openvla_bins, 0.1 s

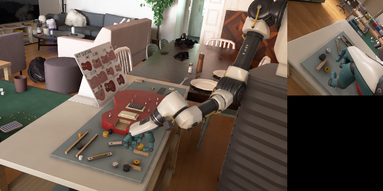R -20 202 893, -9 91 40, -99 -10 1, 19, tips 17 23 107, 17 71 107, 6 44 74, -10 40 66, -21 39 60. Base. Camera 604, 9 -91 -40

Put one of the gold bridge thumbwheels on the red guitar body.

127 137 132 128 128 128 51 128 128 128 128 128 128 128 128 128 128 128 128 128 128 128 128 128 128
